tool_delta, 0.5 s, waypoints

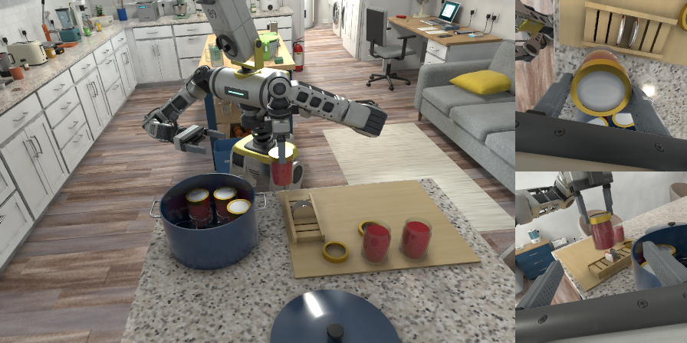R -184 533 1055, 87 0 -49, -49 0 -87, 104. L 37 520 936, 0 100 0, 0 0 -100, 71. Base. Camera 1664, -3 53 85, 100 7 0

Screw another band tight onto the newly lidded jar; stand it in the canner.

R500533588 L385476457500499471490 B500500500
